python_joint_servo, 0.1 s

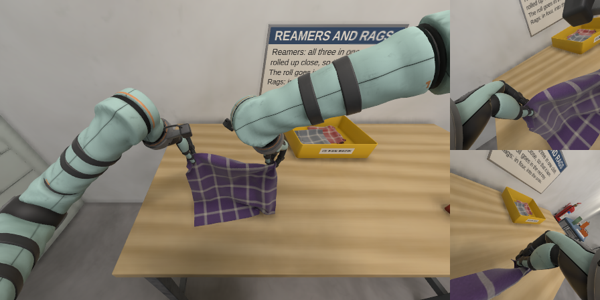R joints 139 44 -117 109 128 -99 170, 489 -121 177, 4 2 -100, 53 -85 0, 0, tips 13 39 105, 18 43 106, 4 38 105. L joints 67 43 -26 119 103 -128 119, 495 89 189, -9 -32 -94, -100 0 9, 0, tips 14 -38 105, 19 -45 106, 3 -38 106. Torso joints 208. Base. Head 0 30. Camera 174 1 490, 77 0 -64, 0 -100 0
right.servo_j([2.419, 0.769, -2.039, 1.910, 2.228, -1.727, 2.964])
right.gripper.move(0.000)
right.move_thumb(0.013, 0.039, 0.105)
right.move_index(0.018, 0.043, 0.106)
right.move_middle(0.004, 0.038, 0.105)
left.servo_j([1.177, 0.743, -0.459, 2.071, 1.796, -2.234, 2.070])
left.gripper.move(0.000)
left.move_thumb(0.014, -0.038, 0.105)
left.move_index(0.019, -0.045, 0.106)
left.move_middle(0.003, -0.038, 0.106)
torso.move(0.208)
base.move(0.000, 0.000, 0.000)
head.move(0.001, 0.522)

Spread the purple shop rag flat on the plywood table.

right.servo_j([2.378, 0.741, -2.043, 1.858, 2.202, -1.715, 2.953])
right.move_thumb(0.017, 0.066, 0.089)
right.move_index(0.015, 0.023, 0.096)
right.move_middle(0.004, 0.029, 0.099)
left.servo_j([1.140, 0.697, -0.433, 2.017, 1.744, -2.234, 2.000])
left.move_thumb(0.016, -0.067, 0.090)
left.move_index(0.015, -0.023, 0.096)
left.move_middle(0.005, -0.028, 0.100)
head.move(0.001, 0.520)
